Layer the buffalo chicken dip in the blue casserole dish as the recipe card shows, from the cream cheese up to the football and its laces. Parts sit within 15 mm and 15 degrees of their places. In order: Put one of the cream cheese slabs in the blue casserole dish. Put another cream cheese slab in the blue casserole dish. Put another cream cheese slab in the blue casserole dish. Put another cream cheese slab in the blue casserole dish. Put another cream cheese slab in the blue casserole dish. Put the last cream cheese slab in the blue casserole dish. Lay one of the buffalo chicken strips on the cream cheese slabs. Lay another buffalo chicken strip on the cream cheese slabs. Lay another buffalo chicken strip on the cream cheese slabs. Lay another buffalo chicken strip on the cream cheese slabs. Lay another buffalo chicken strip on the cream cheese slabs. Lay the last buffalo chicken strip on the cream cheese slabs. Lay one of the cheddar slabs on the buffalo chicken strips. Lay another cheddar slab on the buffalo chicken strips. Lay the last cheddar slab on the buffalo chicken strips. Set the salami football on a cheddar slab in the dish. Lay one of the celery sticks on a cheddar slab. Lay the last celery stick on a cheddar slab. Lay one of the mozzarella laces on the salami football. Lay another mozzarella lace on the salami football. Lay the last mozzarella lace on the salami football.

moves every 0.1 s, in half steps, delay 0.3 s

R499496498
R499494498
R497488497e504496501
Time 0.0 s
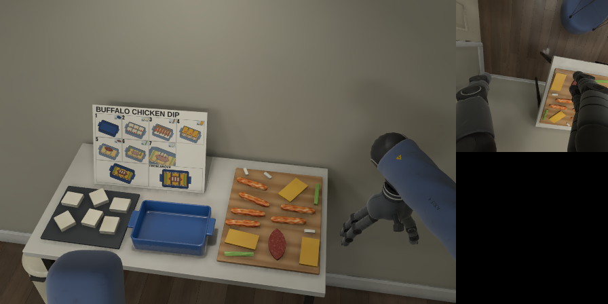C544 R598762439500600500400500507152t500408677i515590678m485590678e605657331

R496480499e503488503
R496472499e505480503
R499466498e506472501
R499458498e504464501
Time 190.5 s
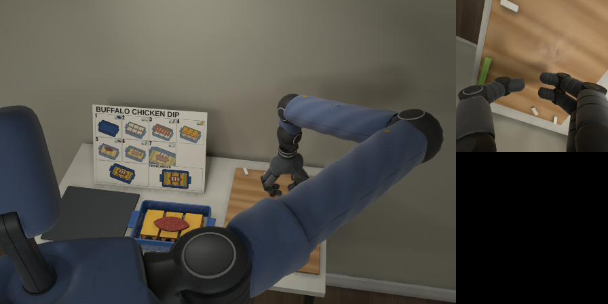C544 R548809523500600499401500486024t500476659i515523660m485522660e597674441

R587514522500532498500
R560518514500524498500
R533520508502514499500
R510510502
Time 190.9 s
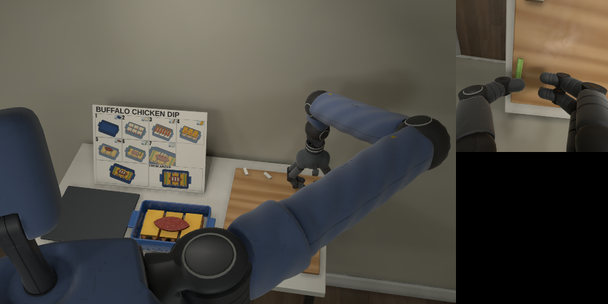C544 R571811529499600499401500513024t500476659i515523660m485522660e600675438

R500500498
hold
hold
R499510498
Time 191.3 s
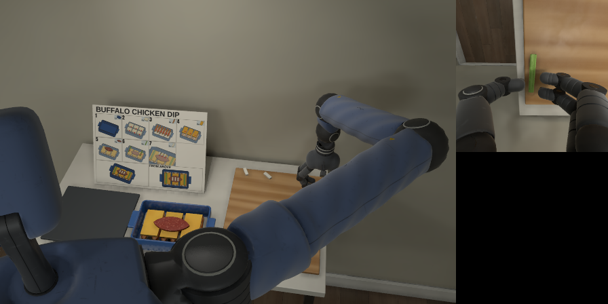C544 R577815531500600500403500523024t500476659i515523660m485522660e600677438

R499526498e485510519
R497538497e482514523
R497542497t500504500i500496500m500496500
R499534496t500505500i500495500m500495500
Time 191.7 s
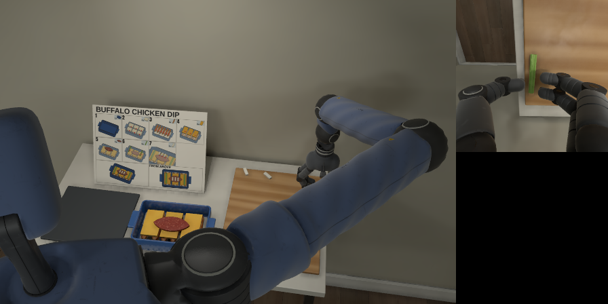C544 R578817531500600500403500522024t500476659i515523660m485522660e600678438

R499520496t500505500i500495500m500495500
R499506498t500504500i500495500m500495500
Rt500503500i500495500m500495500
Rt500503500i500495500m500495500
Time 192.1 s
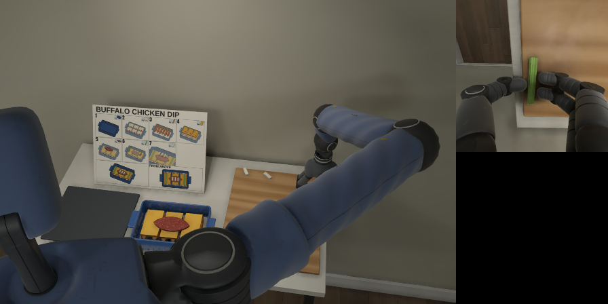C544 R577826531500600500403500522017t500480659i515519660m485519660e597680441

Rt500499499i500500499m500499499
Rt500502497i500499498m500498498
Rt500504496i500497497m500497497
R499494498t500506497i500496498m500496498
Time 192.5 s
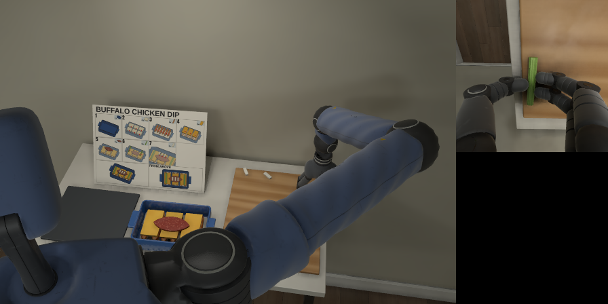C544 R577826531500600500403500522011t500482660i515515661m485515661e597681441

R499492498i500496499
R499488498i500496499
R497480497m500496498
R489458495t500505498i500495498m500495498
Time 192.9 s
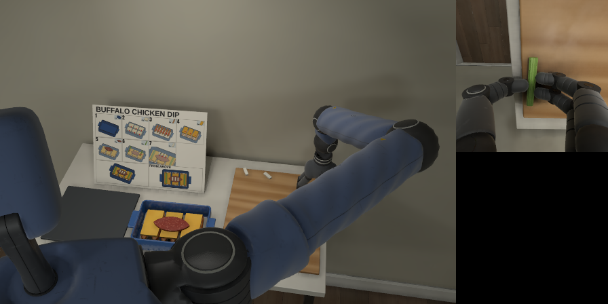C544 R577826531500600500403500522010t500483658i515515659m485515659e597681441

R475440492
R448436486
R419442479500498500500e496480507
R399456477
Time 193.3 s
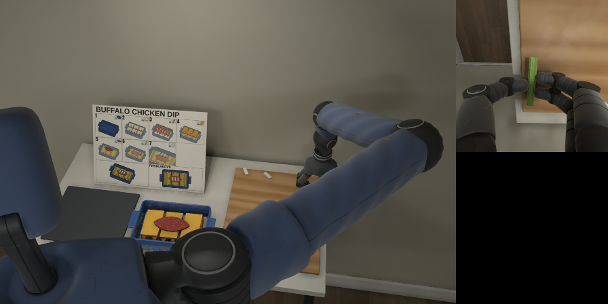C544 R576820531500600500403500522010t500483658i515515659m485515660e598679440

R393472475500498502500
R391484475
R393488475
R391494473499498504500e474500533
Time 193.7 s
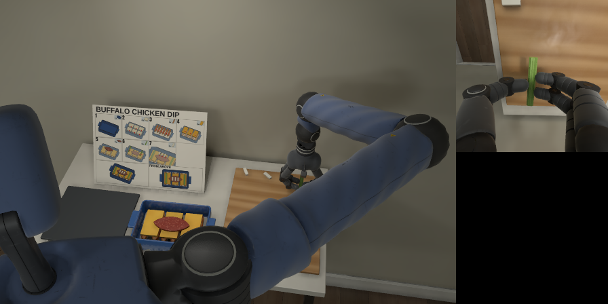C544 R557809527500600501402500521009t500483658i515515659m485514660e599675438

R389496472
R389494472
R390496470499498504500
R389498474e462506540
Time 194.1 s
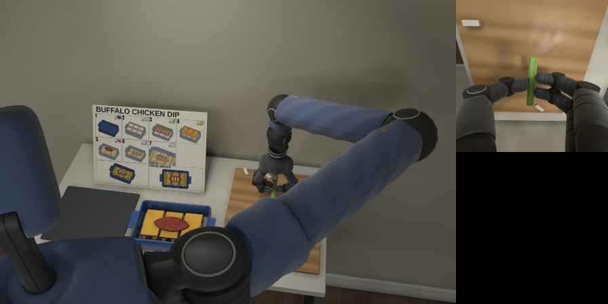C544 R534808522498600501402498520009t500483658i515515659m485514660e595675444

R391498475
R391496475500498502500
R389496472499498504500
R389496472e449510544
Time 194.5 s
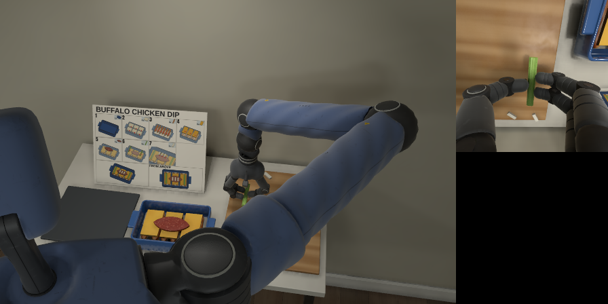C544 R509808516497600501402497519009t500483658i515515659m485514659e588676452

R391498473501498502500e442508546
R391496473e440508546
R391496473499498504500e439512543
R389496474499498504500e435516542
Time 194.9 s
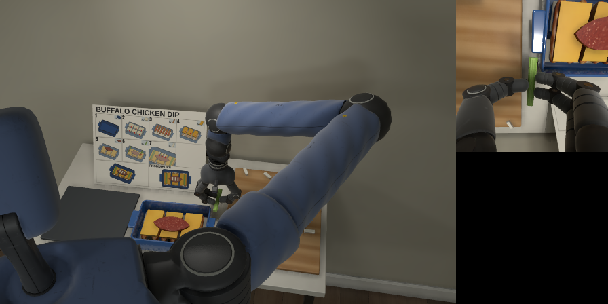C544 R485808511496600501402496518009t500483658i515515659m485514659e576678462

R389496472e428516543
R391498473501498502500e427514541
R391498473e425514538
R395496474500498502500e424514536
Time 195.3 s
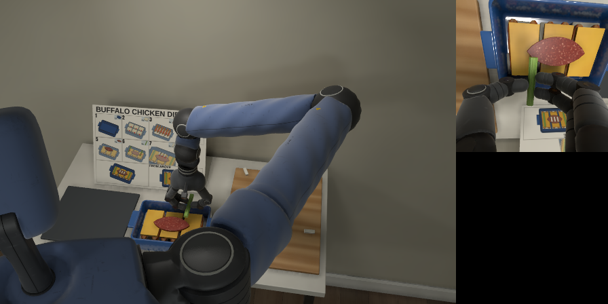C544 R461808506494600501402494517009t500483658i515515659m485514659e561680473

R405496476499498504500e427510530
R428496481e450510519
R454496487
R479498493
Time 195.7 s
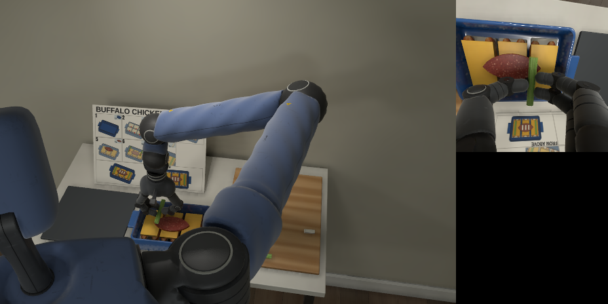C544 R438808501493600501401493516009t500483658i515515659m485514659e543683482

hold
hold
hold
R499514498
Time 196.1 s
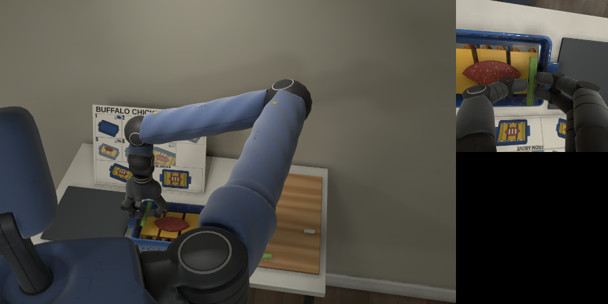C544 R429808499492600501402492515009t500483658i515515659m485514659e535684485

R500530498502500500500
R500532498
R500524498t500504498i500497499m500497499
Rt500501500i500499500m500499500
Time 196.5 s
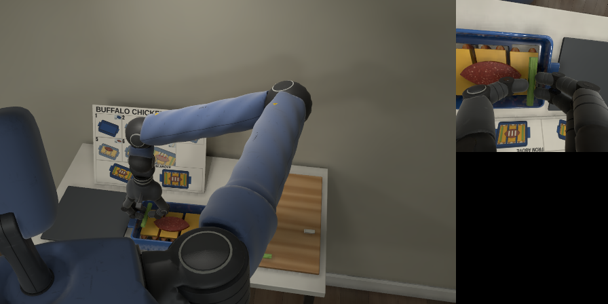C544 R429811499492600501402492515009t500483658i515515659m485514659e535685485

Rt500499500i500501500m500501500
Rt500498500i500502500m500502500
Rt500497499i500503499m500503499
R499498498
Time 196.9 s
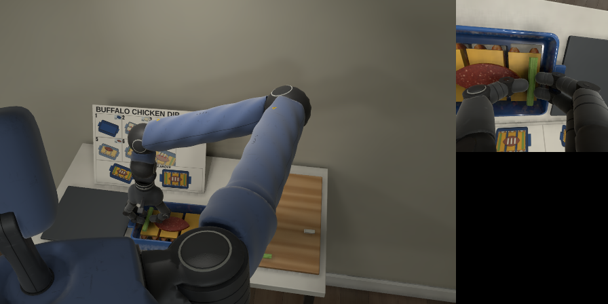C544 R430815499491600502402491515010t500482659i515515660m485515660e534689485

Rt500499500i500502500m500502500
hold
R501494496t500497501i500504501m500505501
R508486494500502500500
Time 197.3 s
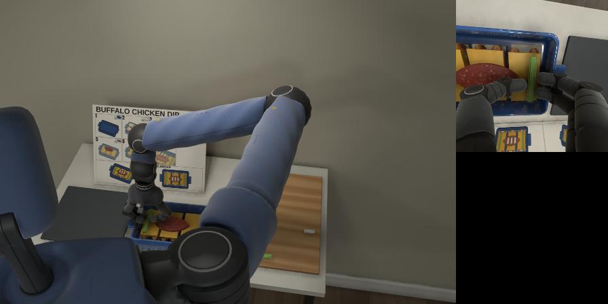C544 R430815499491600502402491515015t500479658i515517659m485517659e535689485

R518478492500508498500t500497500
R543480483500520498500i500502500e538488486
R565488476499532498500
R577494471499536498500
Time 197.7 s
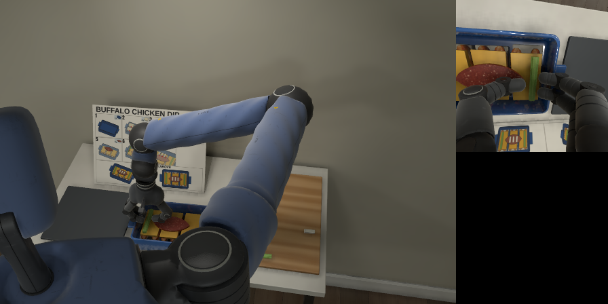C544 R431813499491600502402491517022t500477659i515521660m485521660e536688485

R577494471499536498500
R576494472499536498500
R576494472499538498500e564496463
R574494472499538498500e564494462
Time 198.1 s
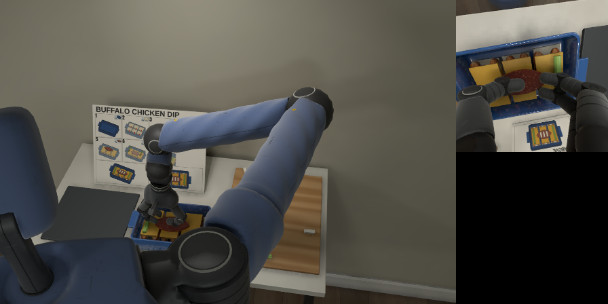C544 R445811494494600503408493539024t500476658i515522660m485522660e547686480

R574494472499538498500e567494458
R576494472499538498500e566494456
R576494472499536498500
R574494472499536498500
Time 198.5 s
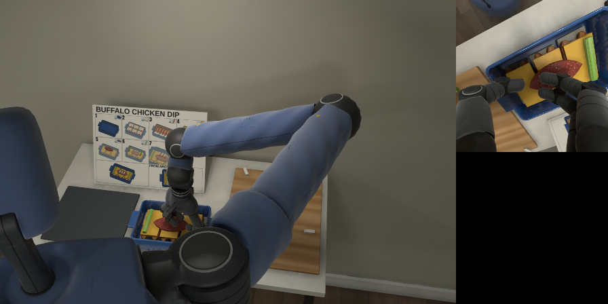C544 R460811489495600504421494561024t500476658i515522660m485522660e562686472

R576494472497538497500
R576494472497538497500
R576496472498536500500
R574496472498536500500e562488438
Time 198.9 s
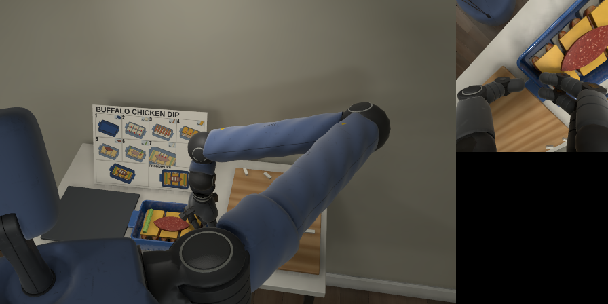C544 R480810482498600504445496583024t500476658i515522660m485522660e577684461

R574498472497538497500e554488443
R576500472497538497500e556492437
R577502471498536500500e555490431
R574506472498536500500
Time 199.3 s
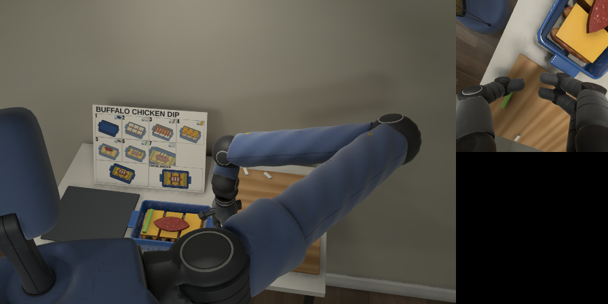C544 R497809476499600502471498596024t500476658i515522660m485522660e590683449

R572512474498536500500
R552518481498526500500
R529520488498514500500
R512512494
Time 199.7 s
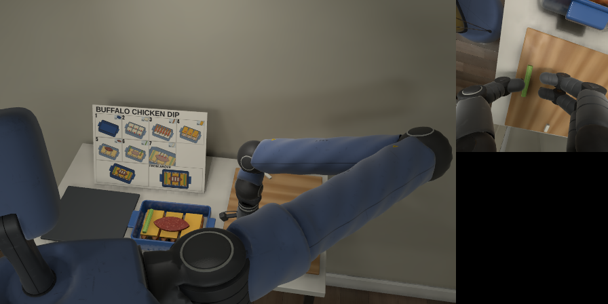C544 R514811470500600500499500600024t500476658i515522660m485522660e602680434

R500502498500502498500
R499496498
hold
hold
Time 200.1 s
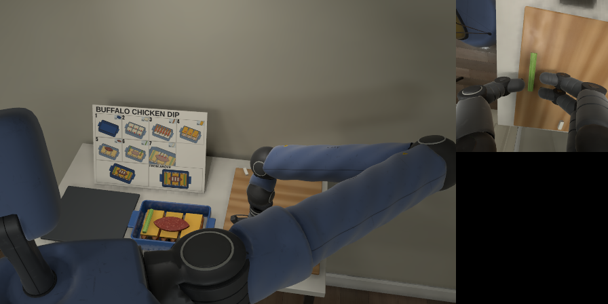C544 R520815469500600499509501600024t500476658i515522660m485522660e606681428

hold
R497510497502502500500
R495526497501504502500
R495540497
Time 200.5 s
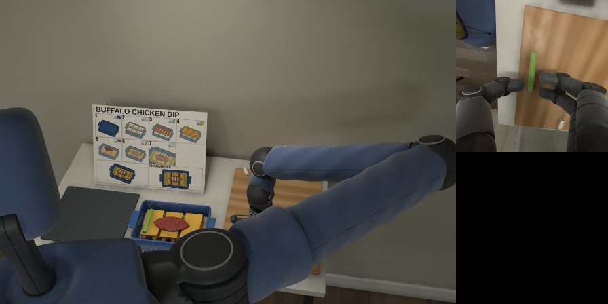C544 R520815468501600499509501600024t500476658i515522660m485522660e606681428

R497544497502502500500t500505500i500496500m500495500
R497534497t500506500i500495500
R497520495m500495500
R499508498t500504500i500495500m500495500
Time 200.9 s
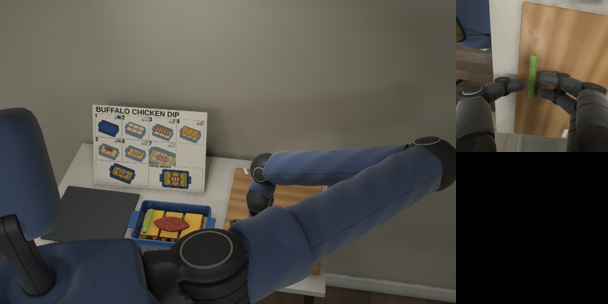C544 R519822468500600500511500599024t500476658i515522660m485522660e605683429

R499500498500500500500i500495500m500495500
Rt500503500i500495500m500495500
Rt500499499i500500499m500499499
Rt500502498i500499499m500498498
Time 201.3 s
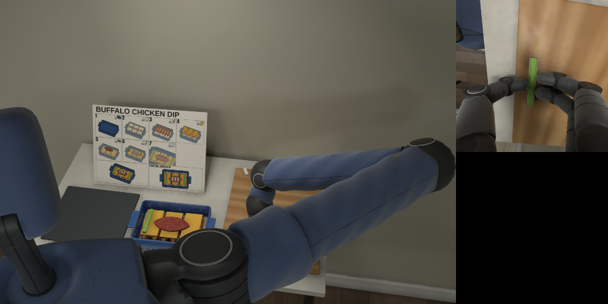C544 R519826468500600500512500599012t500482659i515517660m485516660e604685431

Rt500504497i500497498m500497497
R499496498t500505497i500496498m500496498
R499494498t500506497i500495498m500495498
R499488498t500505498
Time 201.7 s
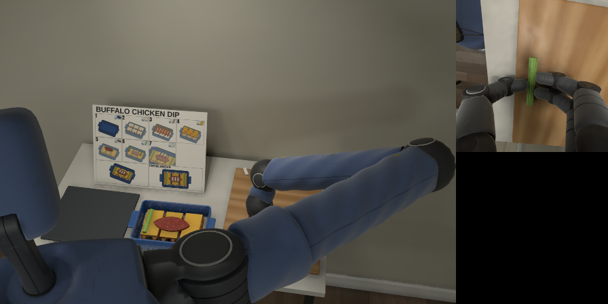C544 R519826468500600500512500599011t500482658i515516660m485515660e604685431

R499480498
R499458498t500505498
R494436501500496500500e509476490
R482426506498484500500
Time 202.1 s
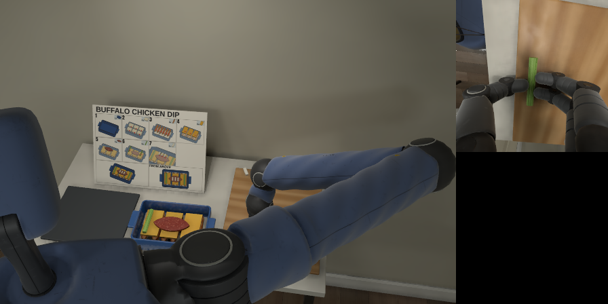C544 R519825468500600500512500599009t500483658i515515659m485514660e604685431

R468426513498474500500
R461444518498468500500
R459466519497464497500
R454482520497460497500
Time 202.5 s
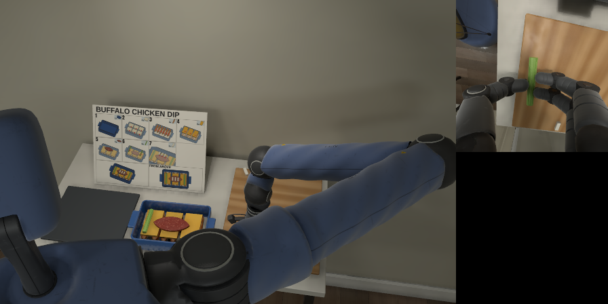C544 R517811469499600500504500600009t500483658i515514659m485514659e605681429

R454490520498462500500
R457496519498462500500e465500543
R457498517499462498500e462498547
R455500518499462498500
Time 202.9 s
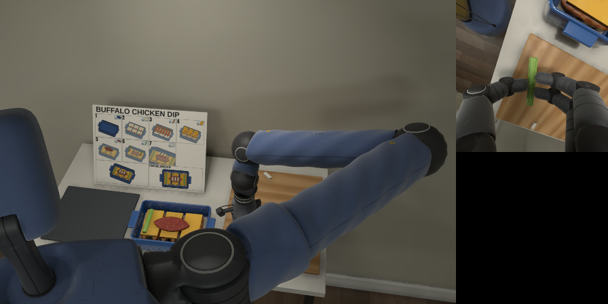C544 R508805474500600498476502597009t500483658i515514659m485514659e600680437

R455500518498464500500
R457500519498464500500
R457502517499462498500
R455502516499462498500
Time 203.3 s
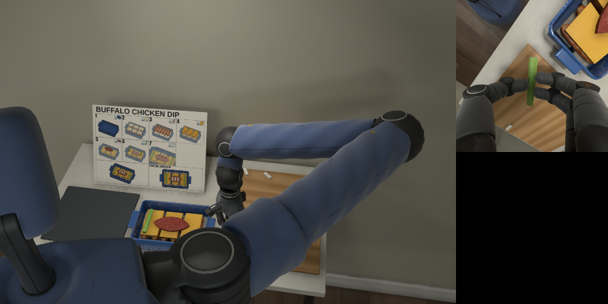C544 R498805479502600497449504586009t500483658i515514659m485514659e591680448

R457500519500462498500e458502538
R457500519500462498500e461496536
R455500518499462498500e451486542
R455500518499464498500e449472544
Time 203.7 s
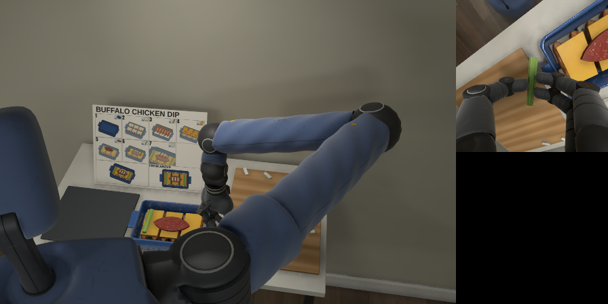C544 R490806483504600496429505570009t500483658i515514659m485514659e581681458

R455500518500464498500e452478538
R457500519500462498500
R459500517500464498500
R464500514500468498500
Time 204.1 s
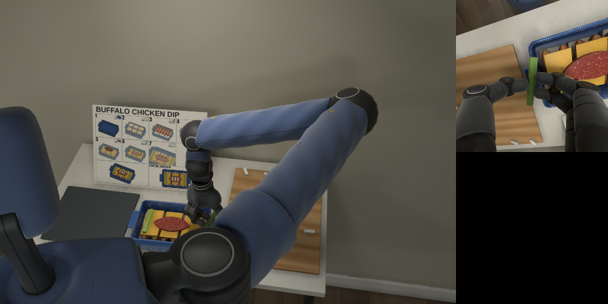C544 R480807488506600497410507544009t500483658i515514659m485514659e570678467

R469500509500474498500t500506497m500496499
R483498504500486500500
R494496501
hold
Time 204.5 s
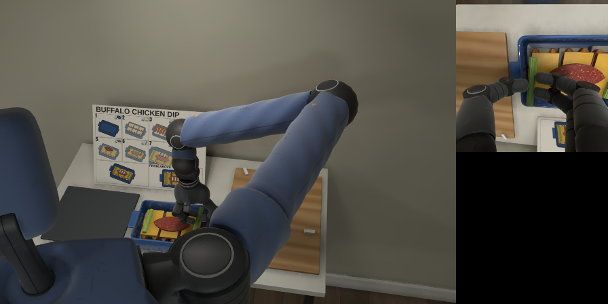C544 R471808493508600498402508519009t500483658i515514659m485514659e560677474

hold
R499514496
R499530496
R499532496500500498500
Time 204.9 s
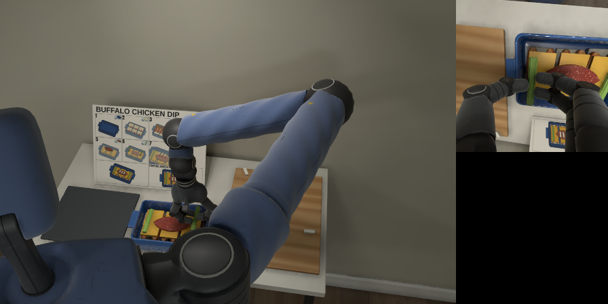C544 R470808493508600499401508515009t500483658i515514659m485514660e557677476

R499524498t500504498i500497499m500497499
R499512498t500502500i500499500m500499500
Rt500499500i500501500m500501500
Rt500498500i500502500m500502500
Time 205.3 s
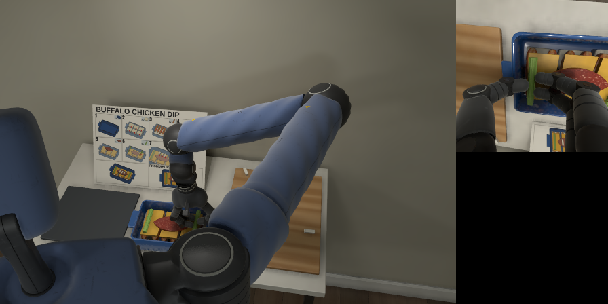C544 R470814493509600498402509515009t500483658i515514659m485514660e556680476

Rt500497499i500503499m500503499
R497496497
Ri500502500m500503500
hold
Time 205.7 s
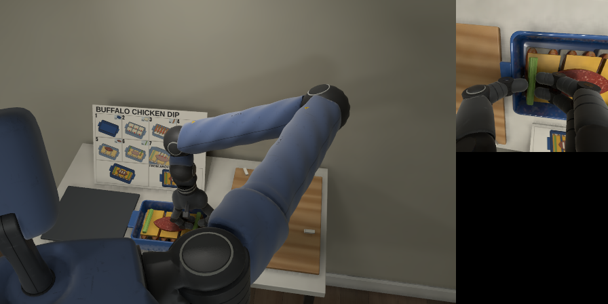C544 R470815493509600499402509515012t500481659i515516660m485516660e556682476

Ri500501501
R499488498e504490499
R497474497
R506458508500496500500t500497500i500504500m500503500
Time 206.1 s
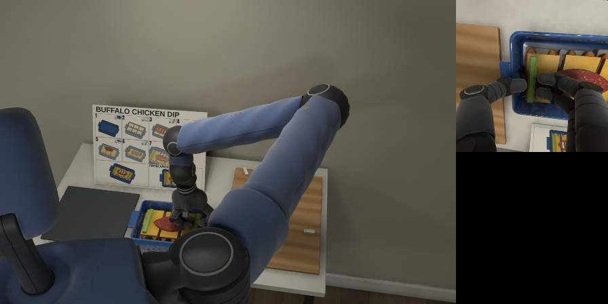C544 R470815493509600499402509515016t500479658i515518659m485518660e556682476

R525448526500490500500
R547454546500482502500t500498501m500503500
R568474563500476502500e550480469
R576492571500474502500e546486472
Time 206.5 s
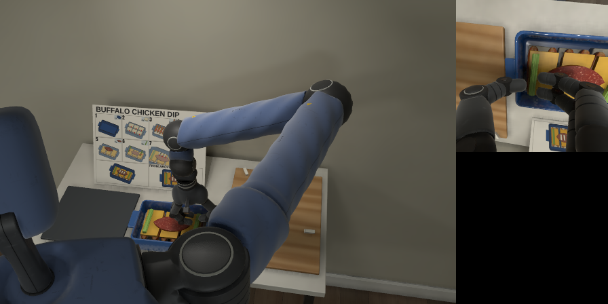C544 R471809494509600499401509513019t500478658i515520660m485520660e557678476

R575500573501472502500
R575504573501472502500
R575498575501472502500e527492480
R576502571500472502500e520490484
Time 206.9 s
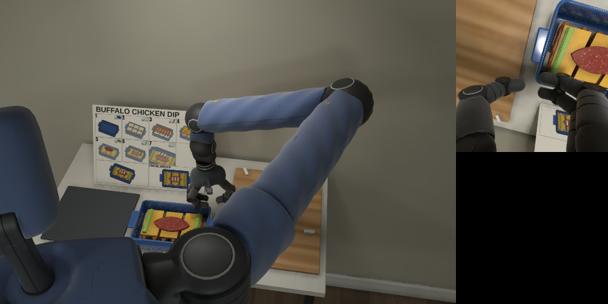C544 R486805509506600500400506494023t500477659i515522660m485522660e567673470

R576502571501472502500
R576504571501472502500
R575500573500472502500
R577502573500472502500e495500505
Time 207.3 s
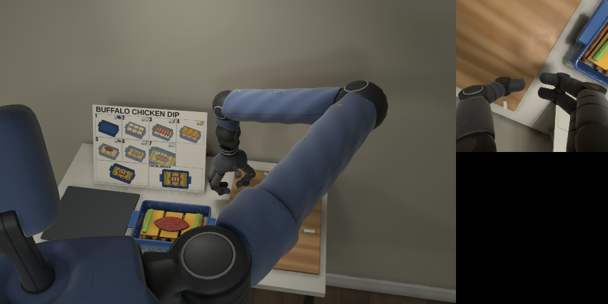C544 R503806526504600500404504472023t500477659i515522660m485522660e573671465

R575504573501472502500e490498506
R572508570501474502500
R568518563502476500500
R552526549502480500500
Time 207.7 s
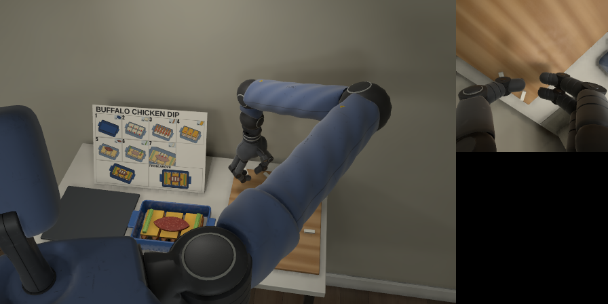C544 R521807542501600500412501452023t500477659i515522660m485522660e575671464

R527530525502490500500
R508520508502496499500
R500508498
hold
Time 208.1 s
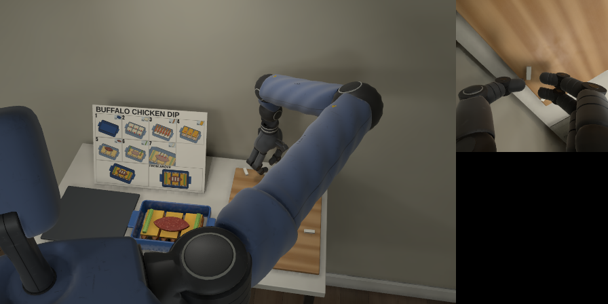C544 R534812555499600499421499438023t500477659i515522660m485522660e571673466

hold
hold
R499510498
R499524498
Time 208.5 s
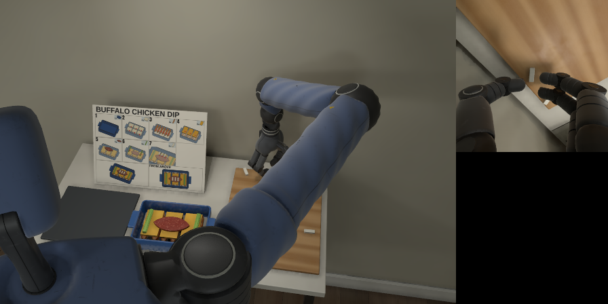C544 R535815556500600500422500438023t500477659i515522660m485522660e570675467

R499536496500502500500
R499542496t500506500i500496500m500496500e478526513
R499534496i500495500m500495500
R499518498t500506500m500495500
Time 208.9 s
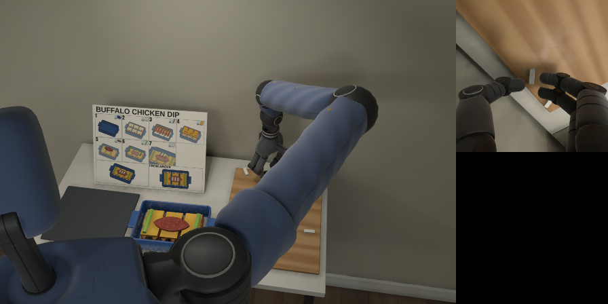C544 R535819556500600500422500438023t500477659i515522660m485522660e569676468

R499506496t500504500i500495500m500495500
R497500495i500495500m500495500
Rt500503500i500495500m500495500
Rt500499499i500495500m500495500
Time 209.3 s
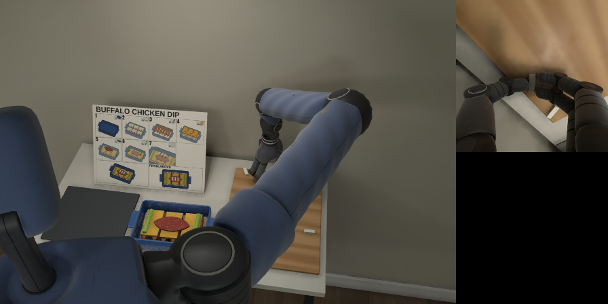C544 R535826556500600500421500438012t500483659i515518660m485517660e567680469

Rt500500498i500500499m500499499
Rt500502497i500499498m500499498
R500496498t500505497i500499498m500498498
R499492498
R499486498i500497499
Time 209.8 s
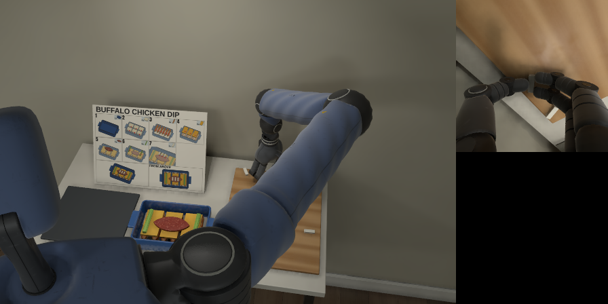C544 R535826555500600500421500438008t500483659i515513660m485513661e567680469

R499478498t500504499m500497499
R499458498
R493434494500502500500
R477416482500506500500i500496499m500496498
